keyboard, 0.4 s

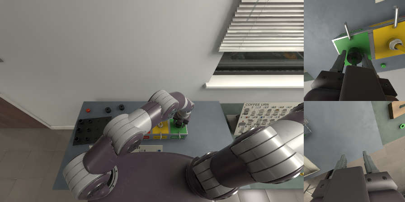R 437 750 164, 1 100 1, 96 0 -28, 52. L 180 805 378, -1 100 0, -90 -1 43, 51. Base. Head 0 55. Camera 1734, 0 82 57, 100 0 0

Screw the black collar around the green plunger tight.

L> e2 z4
